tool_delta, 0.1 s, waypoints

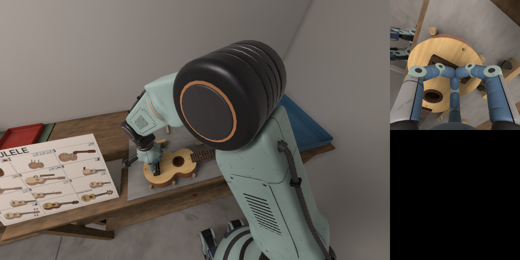R -182 582 287, -2 100 -2, -26 1 97, 2, tips 0 -8 133, 8 4 133, -9 5 132. Base. Camera 667, 0 77 64, 100 0 0

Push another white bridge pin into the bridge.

R500500500500500500511t500495500i504503500m495503500 B500500500
